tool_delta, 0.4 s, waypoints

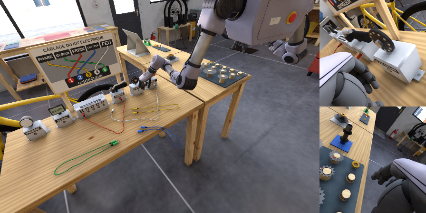R 629 458 1261, -2 100 -1, -35 0 94, 96, tips 15 -12 123, 26 105 124, 5 106 125, -16 106 122, -40 102 103. L -148 587 962, 1 100 2, 97 -1 22, 22, tips 15 -28 124, 22 -65 125, 5 -66 125, -11 -40 66, -27 -37 60. Base. Camera 672, -5 63 77, 100 7 0

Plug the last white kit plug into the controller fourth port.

R500500500500500500500 L458444487500500531501t500500500i500499500m500500500r500500500l500500500
